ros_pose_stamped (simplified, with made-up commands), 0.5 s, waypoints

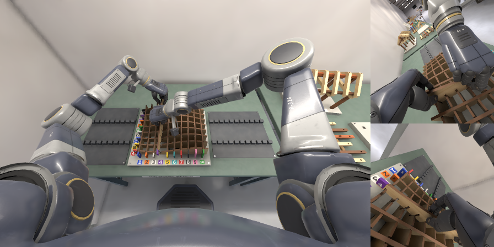R 452 130 125, 28 3 -96, 0 100 3, 0, tips 16 39 125, 24 55 125, 6 55 125, -10 43 56, -22 42 51. L 557 126 154, -6 -1 -100, 1 100 -2, 0, tips 15 -38 124, 17 -53 125, 7 -45 63, -10 -42 56, -22 -42 51. Base. Head 0 57. Camera 99 0 666, 54 0 -84, 0 -100 0
right_pose: {position: {x: 0.4520, y: 0.1299, z: 0.1253}, orientation: {x: 0.004, y: 0.990, z: 0.016, w: 0.143}}
right_gripper: {position: 0.0003}
right_thumb: {thumb_x: 0.0159, thumb_y: 0.0395, thumb_z: 0.1248}
right_index: {index_x: 0.0243, index_y: 0.0548, index_z: 0.1251}
right_middle: {middle_x: 0.0063, middle_y: 0.0547, middle_z: 0.1251}
right_ring: {ring_x: -0.0100, ring_y: 0.0432, ring_z: 0.0561}
right_little: {little_x: -0.0219, little_y: 0.0418, little_z: 0.0506}
left_pose: {position: {x: 0.5575, y: 0.1257, z: 0.1543}, orientation: {x: -0.003, y: -1.000, z: 0.007, w: 0.030}}
left_gripper: {position: 0.0000}
left_thumb: {thumb_x: 0.0153, thumb_y: -0.0377, thumb_z: 0.1236}
left_index: {index_x: 0.0173, index_y: -0.0527, index_z: 0.1254}
left_middle: {middle_x: 0.0066, middle_y: -0.0447, middle_z: 0.0630}
left_ring: {ring_x: -0.0100, ring_y: -0.0424, ring_z: 0.0557}
left_little: {little_x: -0.0219, little_y: -0.0417, little_z: 0.0508}
base: {forward: 0.0000, left: 0.0000, turn_left: 0.000}
head: {pan: 0.001, tilt: 1.000}

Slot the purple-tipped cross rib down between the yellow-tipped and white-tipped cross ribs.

right_pose: {position: {x: 0.4532, y: 0.1282, z: 0.1102}, orientation: {x: 0.003, y: 0.990, z: 0.013, w: 0.140}}
right_gripper: {position: 0.0070}
right_thumb: {thumb_x: 0.0157, thumb_y: 0.0350, thumb_z: 0.1251}
right_index: {index_x: 0.0248, index_y: 0.0585, index_z: 0.1253}
right_middle: {middle_x: 0.0063, middle_y: 0.0585, middle_z: 0.1254}
right_ring: {ring_x: -0.0102, ring_y: 0.0425, ring_z: 0.0560}
right_little: {little_x: -0.0210, little_y: 0.0409, little_z: 0.0512}
left_pose: {position: {x: 0.5588, y: 0.1272, z: 0.1395}, orientation: {x: 0.000, y: -1.000, z: -0.001, w: 0.026}}
left_thumb: {thumb_x: 0.0173, thumb_y: -0.0567, thumb_z: 0.1167}
left_index: {index_x: 0.0198, index_y: -0.0342, index_z: 0.1171}
left_middle: {middle_x: 0.0066, middle_y: -0.0448, middle_z: 0.0628}
left_ring: {ring_x: -0.0101, ring_y: -0.0432, ring_z: 0.0560}
left_little: {little_x: -0.0212, little_y: -0.0409, little_z: 0.0514}
base: {forward: -0.0001, left: 0.0002, turn_left: 0.000}
